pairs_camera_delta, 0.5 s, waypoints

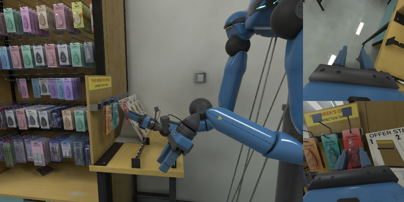R -124 75 949, -92 -39 11, 18 -15 97, 36. L 39 213 561, -55 83 7, -9 -14 99, 40. Base. Camera 410, -2 -99 -14

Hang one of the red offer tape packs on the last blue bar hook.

R: position x=-30 y=+2 z=+5 rotation rx=+0.6 ry=-0.8 rz=+5.0 grip=-10 | L: position x=+0 y=+0 z=+0 | base forward=+0 left=+0 turn_left=+0.0
